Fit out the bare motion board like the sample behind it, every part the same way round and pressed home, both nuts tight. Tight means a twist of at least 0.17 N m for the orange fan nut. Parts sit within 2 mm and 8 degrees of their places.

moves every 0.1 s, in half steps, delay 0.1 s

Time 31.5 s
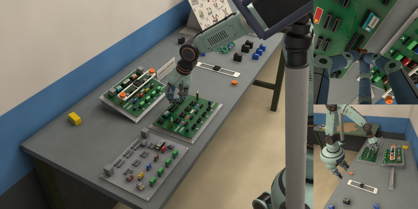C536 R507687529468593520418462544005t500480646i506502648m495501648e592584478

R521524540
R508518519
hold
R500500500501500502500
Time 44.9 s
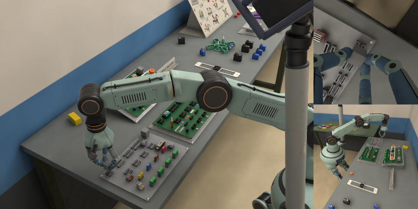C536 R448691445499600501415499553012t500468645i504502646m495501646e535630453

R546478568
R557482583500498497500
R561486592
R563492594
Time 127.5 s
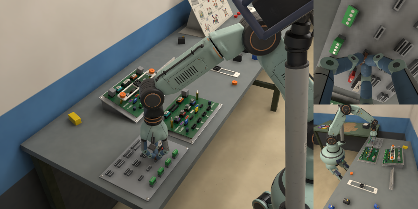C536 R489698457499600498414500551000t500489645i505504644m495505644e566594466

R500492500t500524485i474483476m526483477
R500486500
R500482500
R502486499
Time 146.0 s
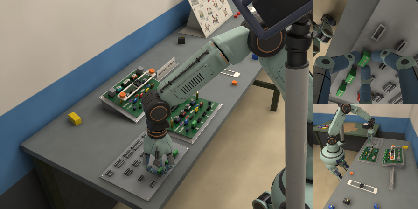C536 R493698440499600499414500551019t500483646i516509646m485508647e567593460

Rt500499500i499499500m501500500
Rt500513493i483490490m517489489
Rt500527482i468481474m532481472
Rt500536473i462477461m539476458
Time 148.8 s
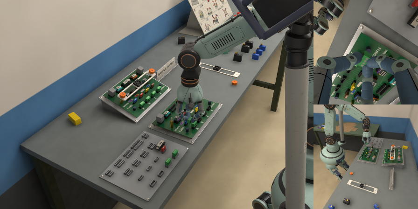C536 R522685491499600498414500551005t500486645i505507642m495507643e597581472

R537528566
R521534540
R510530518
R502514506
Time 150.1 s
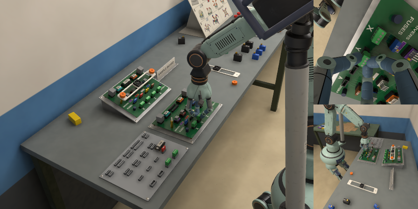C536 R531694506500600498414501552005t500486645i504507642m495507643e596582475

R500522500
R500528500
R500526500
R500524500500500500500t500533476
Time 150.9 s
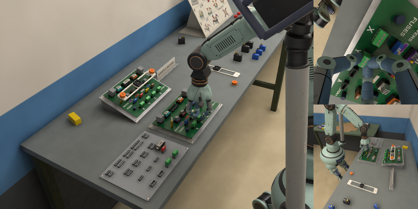C536 R531696506500600498414501552005t500486645i504508642m495507643e595582476

R498498501i471478468
R498498501
hold
Rm532477464
hold
Rt500518490i483487486m519486485
Rt500500501i499500500m501500500
Rt500498500i502501500m498501500
Rt500497499i503502500m497502500
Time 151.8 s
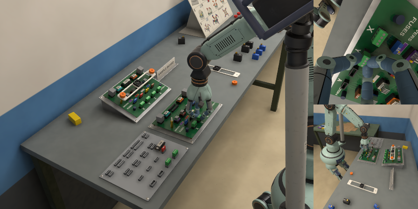C536 R531696506500600498414501552006t500485645i505508642m494507644e595582476

hold
Rt500499499
hold
hold
R499490496
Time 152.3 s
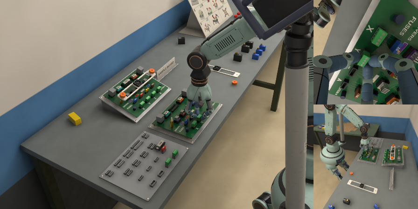C536 R531696506500600498414501552013t500481645i508510642m491509644e595582476

R496470493
R487464475t500500501i505501502m495501501
R471472446t500499501i507501503m493501502
R454480424t500498501i508501503m492501502
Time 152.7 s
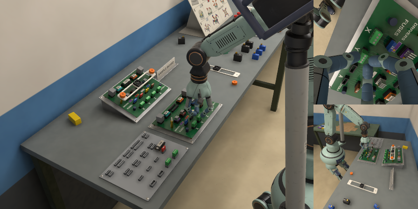C536 R530691505500600498415501552013t500481645i508510642m491509644e597581474

R447488409t500498501i506501503
R445492403500498500500t500498501i504500502m496501501
R443494401i503500501
R443500401500500500500
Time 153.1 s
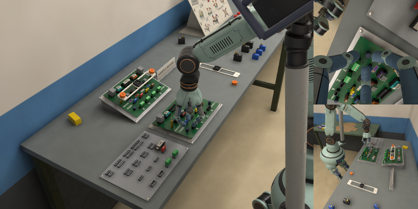C536 R519687485500600500414500551024t500479646i517511646m483510646e594582472

R445502403
R446504404
R448506410
R457512427
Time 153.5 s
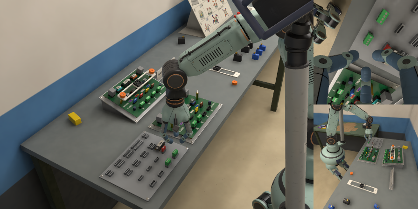C536 R507687463500600500414500551026t500479646i518511647m482511646e584585468

R469520448
R484518472
R495510488
R499502498500500500500
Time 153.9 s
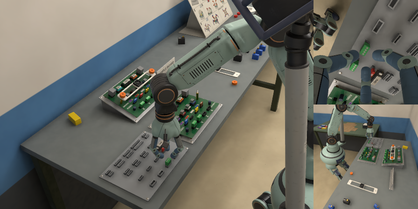C536 R500691451500600500414500551026t500479646i518511647m482511646e576588464

hold
hold
R500518500
R499532498498500501500
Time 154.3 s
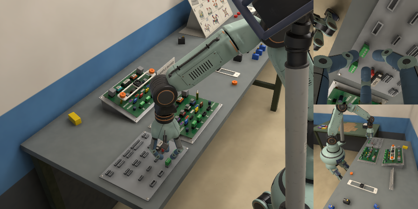C536 R499691451500600500414500551026t500479646i518511647m482511646e576588464

R499534498
R500526500
hold
R500504500
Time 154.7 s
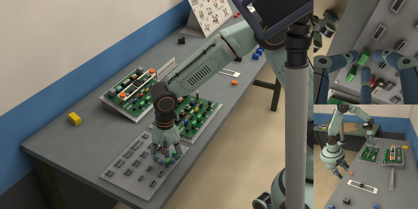C536 R499697450500600499414500551026t500479646i518511647m482511646e573590464

hold
hold
Rt500505500i496498500m503498500
hold
Rt500505500i496498500m503498500
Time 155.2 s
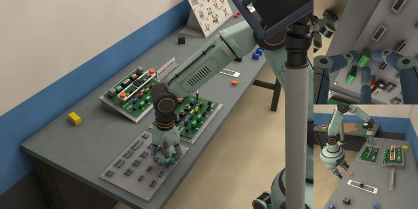C536 R499698450500600499414500551023t500481647i517510647m483510646e573590464

Rt500505500i496497500m504498500
Rt500501500i496497500m504498500
Rt500499500i500500499m504497500
Rt500508496i490494494m508495495
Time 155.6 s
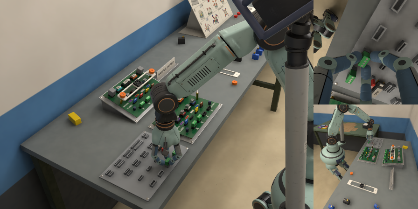C536 R499698450500600499414500551017t500484647i514508648m486509647e573590464

Rt500524487i474485481m524485482
Rt500535475i463478465m535479466
Rt500537472i463476462m533479466
Ri468477464m531478466
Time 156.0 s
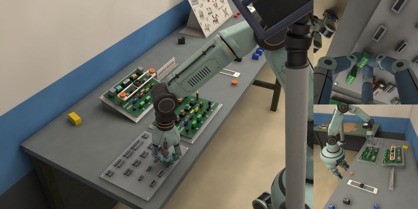C536 R499698450500600499414500551006t500486646i505507643m495507642e573590464

R498494501t500533476i470478468m529479470
R498490501t500528482i475481476m524482478
R498482501t500527483i475481477m523482479
R498478501t500530479i472479472m526480474
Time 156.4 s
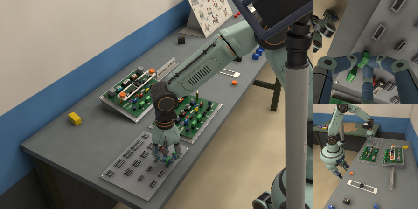C536 R499697451500600499414500551006t500486646i505508643m495508642e573589464

R500486500t500526484i477482479m521483481
hold
hold
R506482510
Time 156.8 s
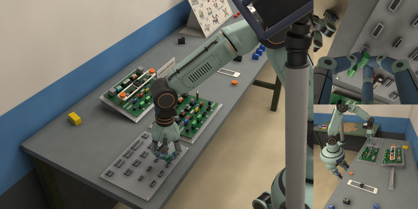C536 R499694451500600499414500551006t500486646i505508643m495508642e574589464

R515466524
R529464547502500499500
R539470569
R548476585
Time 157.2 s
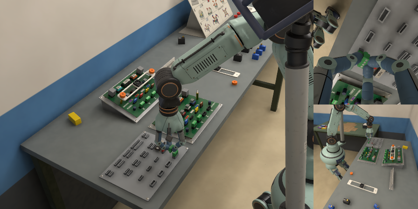C536 R504688458500600500414500551006t500486646i505508643m495508642e580586466

R556482594502500499500
R558488597503500497500t500529481i474480475m525481477
R557494599t500532478i471478470m528479472
R557498599503500497500t500535474i468477464m530478466
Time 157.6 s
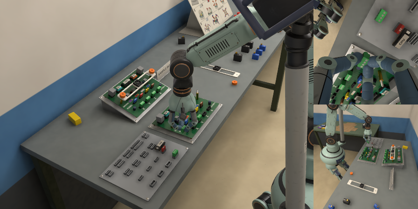C536 R516684479501600500414500551006t500486646i505508643m495508642e591582470

R557502599503500497500i468477465m530478467
R558508600505500496500
R555512597
R550518588503500497500
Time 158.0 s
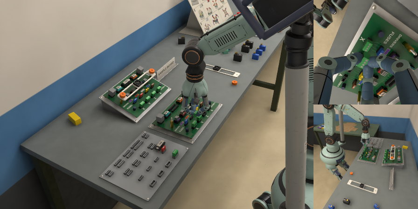C536 R528685500502600502414501551005t500486646i505508643m495508642e598581472

R542524575
R528532549503500497500
R515534527
R506524510t500532477i470478468m528479470
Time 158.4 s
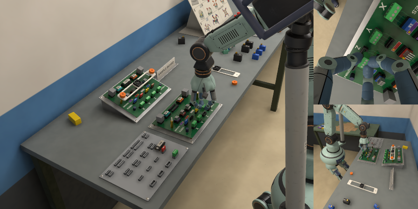C536 R537691514503600502414502551005t500486646i505508643m495508642e598581475

Rt500528482i475480476m524481478
R500500500t500525484i477482479m521483481
hold
Rt500526484
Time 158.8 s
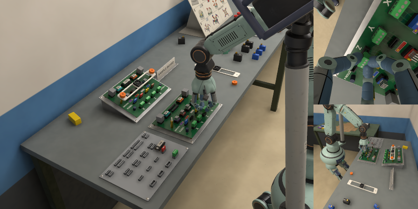C536 R537693515504600503414502551006t500486646i505508643m495508642e597582476

hold
R500502500
R499504498
R499506498499500498500
R500510500
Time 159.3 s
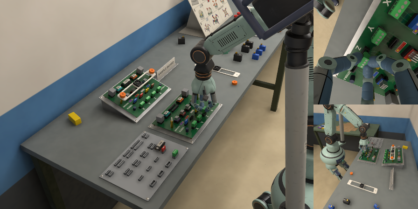C536 R537693515504600503414502551006t500486646i505508643m495508642e597582476

R498512501
R500516500t500527483i475481477m523482479
R500524500t500531479i472479472m526480474
R500532500t500533476i469477467m529478469
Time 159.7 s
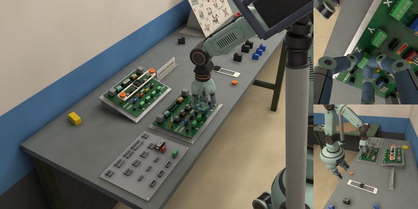C536 R537695515504600503414502551006t500486646i505508643m495508642e596582476

R500532500t500534474i468477465m530478467
hold
R498518501t500534475
R498510501
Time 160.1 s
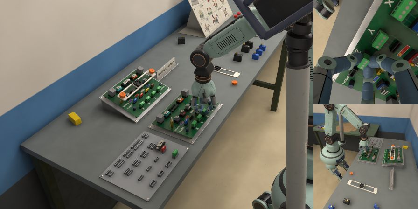C536 R537696515504600503414502551005t500487645i505508643m495508642e595583477

R498504501
R498498501
R498496501
hold
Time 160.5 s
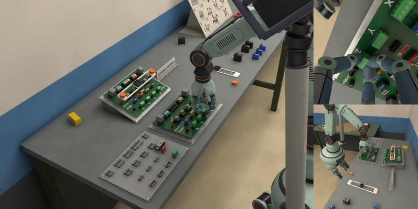C536 R537696515504600503414503551005t500487645i505508643m495508642e595583477

hold
Rt500519489i482486485m517487486
Rt500499500i499500500m501500500
Rt500498500i502501500m498501500
Rt500497500i503502500m497502500
Rt500498499
hold
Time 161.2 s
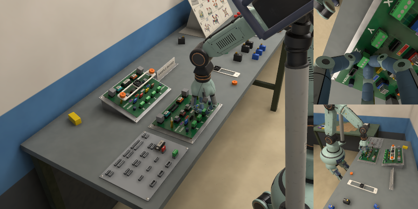C536 R537696515504600503414502551010t500483646i507509644m493509643e595582477

Rm499501500
Rt500499500i504501501m497501501
R499490498t500498501i507501502m494501503
R496472493i508501502m492500503
R487464475t500498501i506500502m493500503
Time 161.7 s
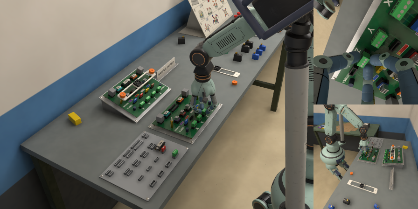C536 R537695515504600503414502551017t500481645i511510644m489511643e595582476

R470470449i504500502
R456480425498500501500i503500501m497500501
R450488412497500503500
R447492406
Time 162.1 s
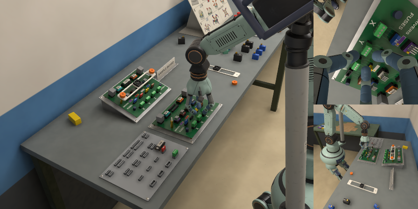C536 R531688504504600503414502551025t500479646i517511646m483510646e597581473

R445496403497500503500
R442498403
R443502401497500503500
R446504407
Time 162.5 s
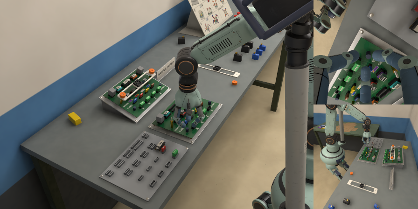C536 R519687483503600502414501551026t500479646i518511646m482510646e592582471

R450508412497500503500
R458514428497500503500
R470520449497500503500
R483518473
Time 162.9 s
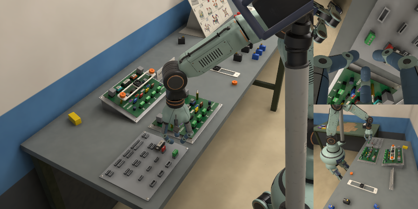C536 R508689465501600501414500551026t500479646i518511646m482510646e584585468

R494510490
hold
R500500500
hold
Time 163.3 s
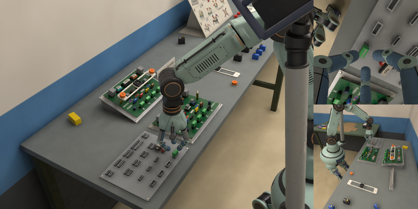C536 R506691461501600500414500551026t500479646i518511646m482510646e581586468

R500508500498500501500
R502524499
R502532499498500501500
R500530500
